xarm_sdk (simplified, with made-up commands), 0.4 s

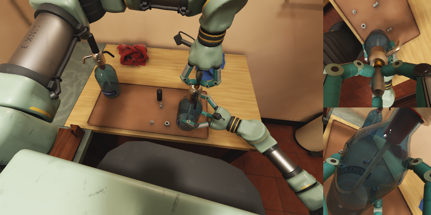R 463 -25 924, 35 91 -21, 94 -35 3, 106, tips 0 -72 145, 49 28 148, -47 29 147. L 445 -13 1099, -1 -1 -100, 100 8 -1, 12, tips 0 16 132, 12 -6 132, -12 -6 131. Base. Head 14 57. Camera 92 16 1471, 53 13 -84, 25 -97 0
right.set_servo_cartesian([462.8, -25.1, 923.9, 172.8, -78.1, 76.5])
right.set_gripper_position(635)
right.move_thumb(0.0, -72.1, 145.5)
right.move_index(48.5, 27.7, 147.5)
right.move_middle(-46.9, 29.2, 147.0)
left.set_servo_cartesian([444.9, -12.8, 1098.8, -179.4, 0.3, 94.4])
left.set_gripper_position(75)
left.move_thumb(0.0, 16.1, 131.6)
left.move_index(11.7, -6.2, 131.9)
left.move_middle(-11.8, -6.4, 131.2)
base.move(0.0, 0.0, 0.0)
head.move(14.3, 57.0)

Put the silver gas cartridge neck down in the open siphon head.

right.set_servo_cartesian([462.1, -24.8, 922.8, 176.1, -78.5, 73.4])
right.set_gripper_position(546)
right.move_thumb(1.0, -29.1, 144.0)
right.move_index(28.5, 0.6, 141.6)
right.move_middle(-37.9, 3.2, 144.0)
left.set_servo_cartesian([446.6, -12.8, 1100.7, -179.4, 0.3, 94.4])
left.set_gripper_position(172)
left.move_thumb(0.0, 25.9, 131.7)
left.move_index(22.0, -12.1, 132.0)
left.move_middle(-21.1, -11.3, 131.3)
